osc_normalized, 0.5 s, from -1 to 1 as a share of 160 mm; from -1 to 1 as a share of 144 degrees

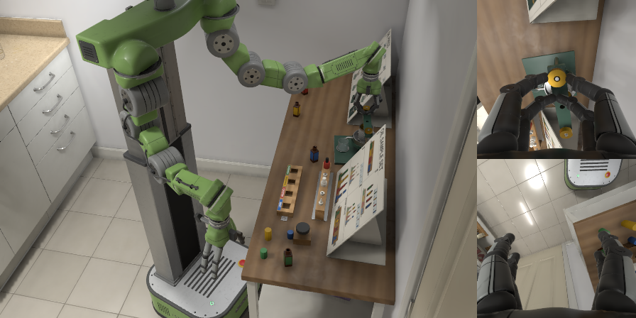R 413 -319 172, 0 0 -100, 0 100 0, 126, tips 18 -74 147, 18 74 147, -18 74 147, -18 -74 147. L 495 570 175, 0 0 -100, 96 27 0, 23, tips 18 20 147, 18 -19 146, -18 -7 143, -18 6 143. Base. Camera 1014 -1020 1350, -45 61 -66, 83 55 -6

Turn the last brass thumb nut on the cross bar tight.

[0.000, 0.000, 0.000, 0.000, 0.000, 0.000, -1.00, 0.000, 0.000, 0.000, 0.000, 0.000, 0.000, 0.000, 0.000, 0.000, 0.000, 0.000, 0.000, -0.103, 0.031, -0.001, 0.001, -0.001, -0.408, 0.88, 0.000, 0.014, 0.007, 0.000, -0.021, 0.008, 0.000, -0.019, 0.007, 0.000, 0.016, 0.003, 0.000, 0.000, 0.000]
